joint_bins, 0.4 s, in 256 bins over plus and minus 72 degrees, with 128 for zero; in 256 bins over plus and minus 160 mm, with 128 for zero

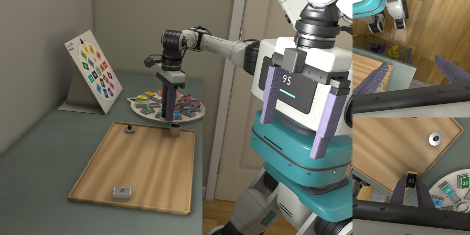R joints 85 80 -75 130 -84 98 50, 327 -325 79, 0 0 -100, 2 -100 0, 26. L joints 142 52 -100 113 -49 105 -116, 319 222 285, 0 0 -100, 0 100 0, 128. Torso joints 269. Base. Camera 760 633 551, -40 -82 -41, -91 40 8

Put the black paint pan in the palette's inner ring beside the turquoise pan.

124 159 130 124 129 125 49 44 128 128 128 128 128 128 128 255 128 128 128 128
